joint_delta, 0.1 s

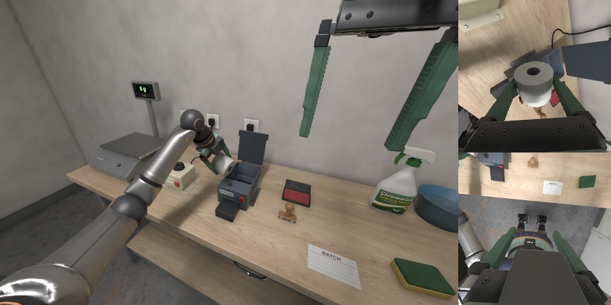R joints 152 2 -111 57 152 -111 56, 348 -12 435, 0 0 -100, 0 -100 0, 80. L joints 60 34 -22 86 -131 102 92, 595 289 166, 48 -14 -86, 82 -28 50, 71. Torso joints 341. Camera 123 39 508, 79 37 -48, 42 -91 0

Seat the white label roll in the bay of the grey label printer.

R500501500501500500500500 L582417475325484499580493
